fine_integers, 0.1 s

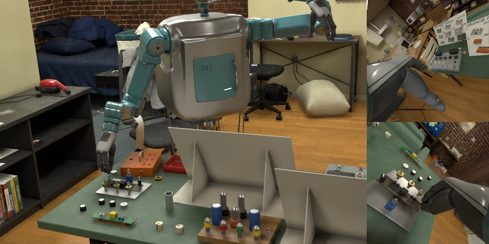R 274 -543 75, 0 0 -100, 66 -75 0, 4, tips 16 38 125, 24 56 125, 7 56 126. L 415 315 493, 0 0 -100, -100 0 0, 96, tips 15 12 123, 21 -106 124, 4 -106 125. Base. Camera 1996 -953 807, -88 37 -31, 41 91 -6
27381,-54349,7503,29336,11140,-10,376,1565,3753,12506,2377,5647,12509,651,5611,12588,41496,31494,49270,22206,-22212,1,9600,1519,1200,12309,2118,-10566,12424,409,-10620,12530,0,0,0

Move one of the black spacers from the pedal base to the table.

27378,-54346,9003,29357,11148,-20,0,1598,4584,12272,2289,5272,12373,625,5145,12392,41503,31490,49265,22205,-22213,0,9600,1519,1200,12309,2118,-10566,12424,409,-10620,12530,10,3,0
